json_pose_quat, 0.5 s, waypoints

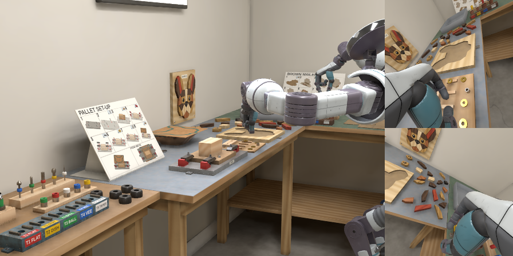R 569 -333 224, -1 0 -100, 100 -1 -1, 14, tips 22 34 153, 23 82 155, 8 55 93. L 589 361 81, 3 -1 -100, -73 68 -3, 7, tips 24 -38 133, 26 -77 134, 8 -54 92. Base. Camera -807 2355 555, 65 -74 -18, -75 -66 -1
{"right": {"position": [0.569, -0.333, 0.224], "rotation": [0.002, -0.709, -0.705, 0.002], "gripper": 0.014, "thumb": [0.022, 0.034, 0.153], "index": [0.023, 0.082, 0.155], "middle": [0.008, 0.055, 0.093]}, "left": {"position": [0.589, 0.361, 0.081], "rotation": [0.011, -0.399, 0.917, -0.012], "gripper": 0.007, "thumb": [0.024, -0.038, 0.133], "index": [0.026, -0.077, 0.134], "middle": [0.008, -0.054, 0.092]}, "base": [0.000, 0.000, 0.000]}

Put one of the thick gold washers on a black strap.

{"right": {"position": [0.569, -0.332, 0.224], "index": [0.023, 0.082, 0.154], "middle": [0.008, 0.055, 0.092]}, "left": {"position": [0.604, 0.334, 0.031], "rotation": [0.012, -0.383, 0.923, -0.016], "gripper": 0.009, "thumb": [0.025, -0.037, 0.133], "index": [0.027, -0.079, 0.135], "middle": [0.009, -0.054, 0.093]}}
